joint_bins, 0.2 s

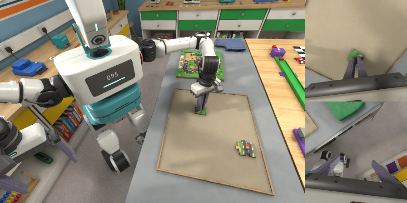R joints -7 126 27 116 130 -89 37, 341 -319 195, 0 0 -100, 0 -100 0, 128. L joints 79 74 -72 122 -88 98 37, 366 326 28, 0 0 -100, -18 -98 0, 10. Torso joints 195. Base. Camera 670 -147 628, -60 37 -71, 59 80 -8

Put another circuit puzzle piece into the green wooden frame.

128 128 128 128 128 128 128 255 130 128 129 128 130 130 128 0 128 128 128 128
